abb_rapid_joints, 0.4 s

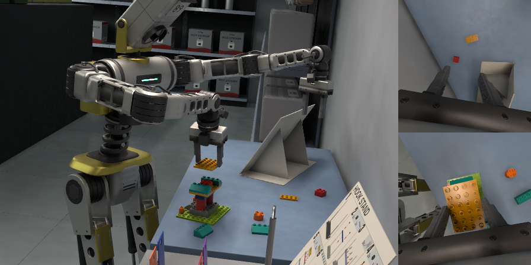R joints 87 11 -94 109 -92 71 -7, 314 80 182, -7 25 -97, 97 24 -1, 63. L joints 101 64 -85 71 -90 106 -87, 477 466 320, 0 0 -100, -100 7 0, 55. Torso joints 467. Base. Camera 1257 -1302 675, -57 79 -23, 80 59 7
T_ROB_R: MoveAbsJ [87.0,11.0,-94.2,108.5,-92.2,71.4,-6.6], vmax, fine, tool0;
T_ROB_R: g_MoveTo 62.6;
T_ROB_L: MoveAbsJ [101.4,63.8,-85.3,70.6,-90.2,105.7,-87.1], vmax, fine, tool0;
T_ROB_L: g_MoveTo 55.3;
Set_torso [467.4];
Set_base [0.0,0.0,0.0];

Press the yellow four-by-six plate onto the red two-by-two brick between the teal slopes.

T_ROB_R: MoveAbsJ [87.1,11.0,-94.3,108.8,-92.3,71.4,-6.3], vmax, fine, tool0;
T_ROB_R: g_MoveTo 52.7;
T_ROB_L: MoveAbsJ [101.4,63.9,-85.3,70.6,-90.2,105.7,-87.2], vmax, fine, tool0;
Set_base [-2.7,0.0,0.1];
